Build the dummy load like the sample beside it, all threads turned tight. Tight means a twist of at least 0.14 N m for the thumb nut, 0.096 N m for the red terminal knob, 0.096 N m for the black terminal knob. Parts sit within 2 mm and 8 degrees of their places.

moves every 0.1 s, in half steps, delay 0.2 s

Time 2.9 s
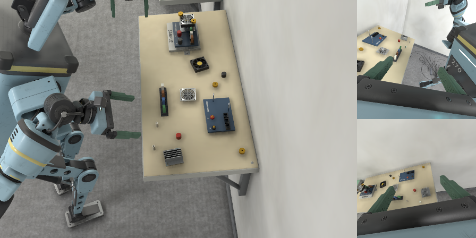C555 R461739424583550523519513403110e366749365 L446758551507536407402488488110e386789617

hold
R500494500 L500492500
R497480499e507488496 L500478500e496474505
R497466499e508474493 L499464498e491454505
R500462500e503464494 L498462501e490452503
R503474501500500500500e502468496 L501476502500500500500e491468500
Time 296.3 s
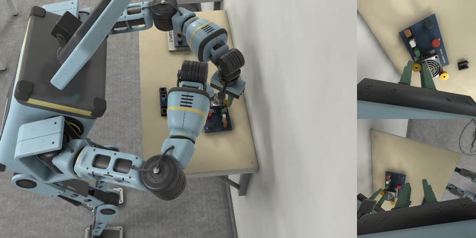C555 R503772445501600500414501449029e482733372 L533801481502600500421501562020e480743537

hold
hold
L500502500501500502510
L500500500501500502508
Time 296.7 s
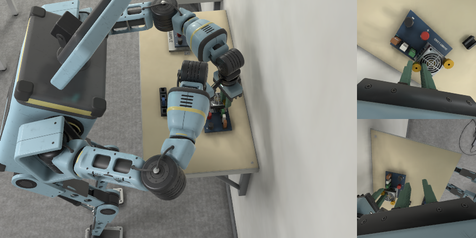C555 R503772445501600500414501449029e482733372 L533801481502600500450501586021e480744538

L500498500
hold
hold
hold
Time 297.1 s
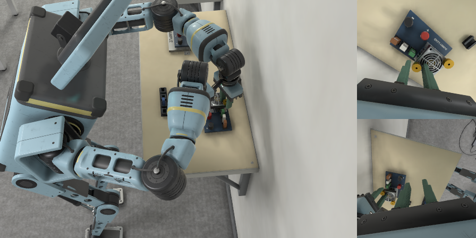C555 R503772445501600500414501449029e482733372 L533801481501600500450500586028e480744537

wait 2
L500486500
L500470500
L494462501498492504500
L486464503493484508532
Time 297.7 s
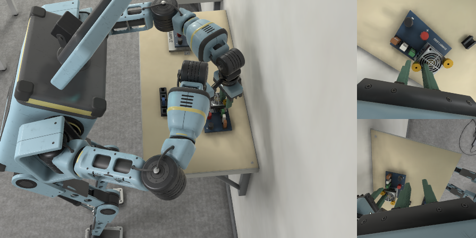C555 R503772445501600500414501449029e482733372 L533800481501600500450500586028e480743537

L481464506493476511500
L476466507491472512500
L474468508487470514500
L472470507487470514500
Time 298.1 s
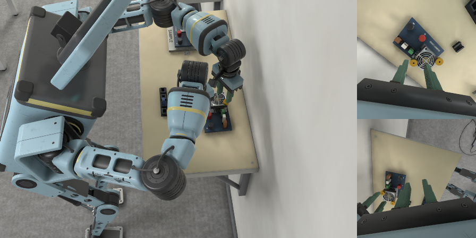C555 R503772445501600500414501449029e482733372 L530791482496600496440501580047e479740539

L472470507486468512500e491490540
L472470507486468512500e486490545
L471472510485470511500
L470474508484470512500
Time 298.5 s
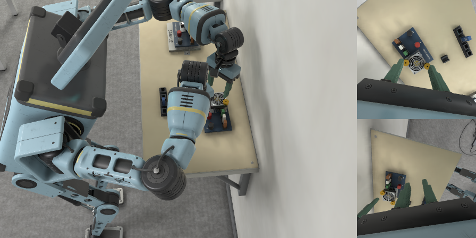C555 R503772445501600500414501449029e482733372 L524785483489598485423501564060e477738547

L470476508483468510500
L471474510483468507500
L471474510483470507500
L471478510483472507500
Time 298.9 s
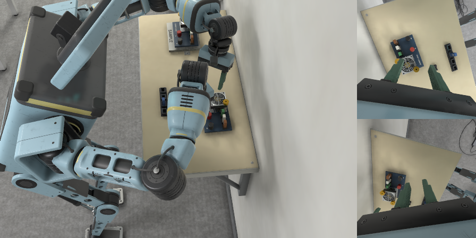C555 R503772445501600500414501449029e482733372 L518779485486594470410501543060e474738558

L474482508485476506500
L481486506488480502500
L484492504491484500500
L489496504494490501500
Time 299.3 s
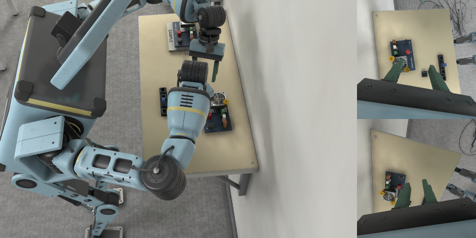C555 R503772445501600500414501449029e482733372 L511774487490589456403500523060e468739570

L495498503497494502500
hold
hold
hold
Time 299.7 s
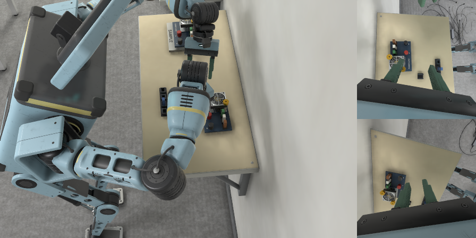C555 R503772445501600500414501449029e482733372 L509772488494587450401501514060e465740575

hold
hold
hold
hold
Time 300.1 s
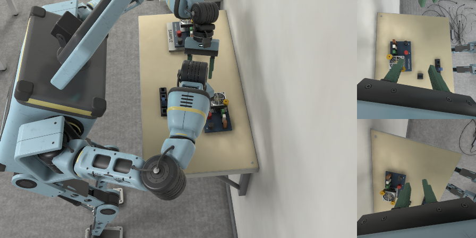C555 R503772445501600500414501449029e482733372 L509772488493587450401500514060e465740575

hold
hold
hold
hold
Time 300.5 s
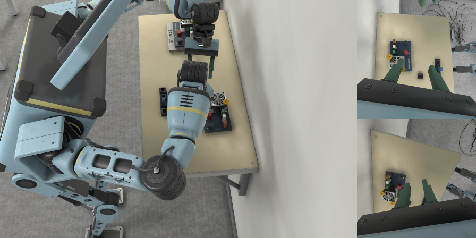C555 R503772445501600500414501449029e482733372 L509772488493587450401500514060e465740575

done
